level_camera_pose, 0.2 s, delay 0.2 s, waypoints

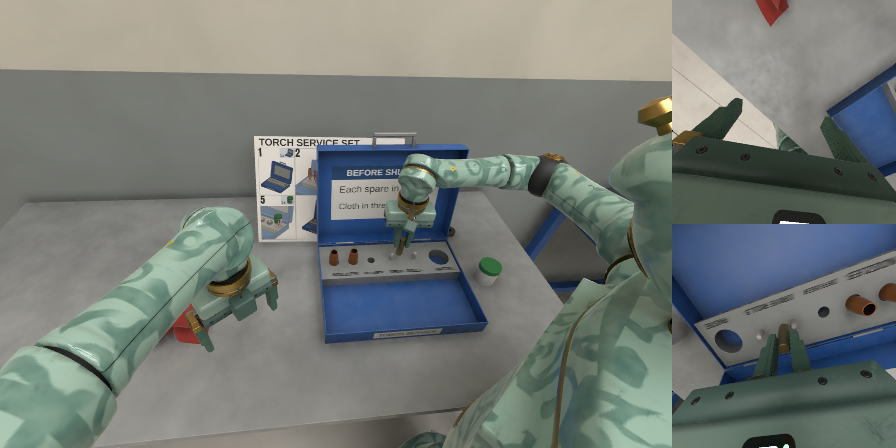R 201 581 558, 2 100 0, -100 2 -1, 17. L -136 499 276, 0 100 0, 75 0 66, 110. Base. Camera 688, 4 69 73, 100 -5 0
R550645390502600500400502499017 L466625319500600500575500566110 B500500500

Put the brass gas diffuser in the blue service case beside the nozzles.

R533649388500600501401500489011
